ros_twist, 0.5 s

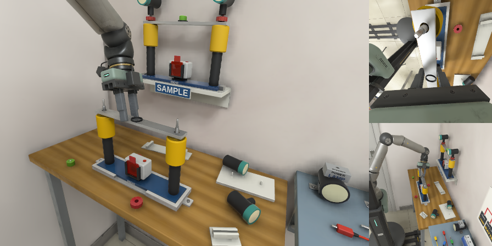R 131 -458 202, -34 21 -92, -1 -98 -21, 32. Base. Camera -216 -95 394, 41 -83 -38, -88 -46 7

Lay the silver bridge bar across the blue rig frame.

twist: {linear: {x: 0.000, y: 0.000, z: -0.011}, angular: {x: 0.00, y: 0.00, z: 0.00}}
gripper: {position: 0.046}
cmd_vel: {linear: {x: 0.000, y: 0.000}, angular: {z: 0.000}}
